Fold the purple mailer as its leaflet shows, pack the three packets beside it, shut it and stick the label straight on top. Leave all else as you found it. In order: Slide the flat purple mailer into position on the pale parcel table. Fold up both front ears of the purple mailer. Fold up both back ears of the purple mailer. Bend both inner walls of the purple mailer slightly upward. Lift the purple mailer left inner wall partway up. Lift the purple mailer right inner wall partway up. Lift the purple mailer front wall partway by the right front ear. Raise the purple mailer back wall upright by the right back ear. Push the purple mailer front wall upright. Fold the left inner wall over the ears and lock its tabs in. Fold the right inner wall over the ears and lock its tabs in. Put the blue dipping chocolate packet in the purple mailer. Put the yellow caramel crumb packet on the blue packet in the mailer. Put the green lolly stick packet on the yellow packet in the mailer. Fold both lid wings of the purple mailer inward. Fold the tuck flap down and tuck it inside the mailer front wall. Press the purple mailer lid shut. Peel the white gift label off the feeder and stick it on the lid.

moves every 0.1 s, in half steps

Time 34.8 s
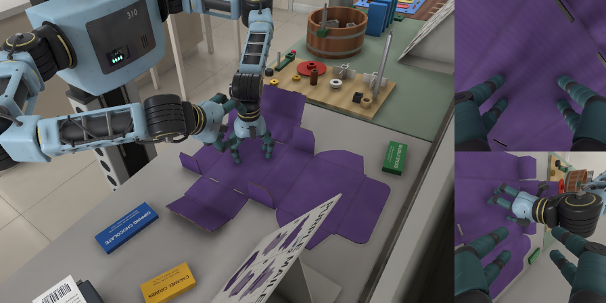C543 R490622402548560564536420548055t518464631i519535631m481536631r481465631e389589363 L502668428500600500599500514068t519543631i519459631m481460631r481546631e513593501

R445552420500496500500
R435562407500496500500e446518496
R431568403500496500500
R431574403500496502500
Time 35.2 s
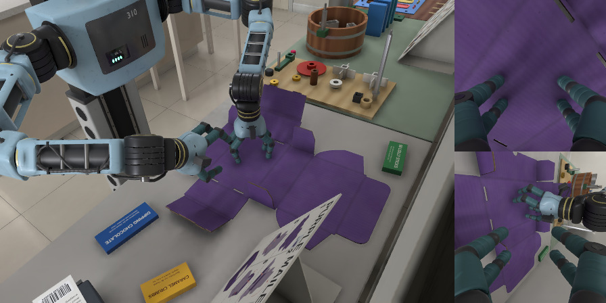C543 R480631388547560565534420549055t518464631i519535631m481536631r481465631e380593363 L502668428500600500599500514068t519543631i519459631m481460631r481546631e513593501

R433580405
R435584407
R439588414
R445586424
